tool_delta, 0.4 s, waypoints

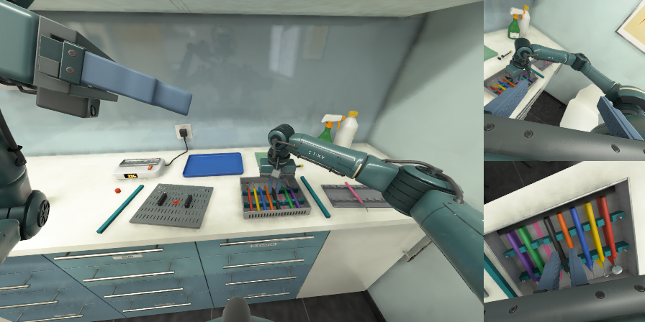R 114 407 427, 0 100 0, -100 0 3, 15. L -80 51 206, 88 41 23, 36 -27 -90, 110. Base. Head -1 34. Camera 469, 0 55 83, 100 0 0

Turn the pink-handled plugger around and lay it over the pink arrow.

R491434488500501573500 L500500500 B500500500 E501499
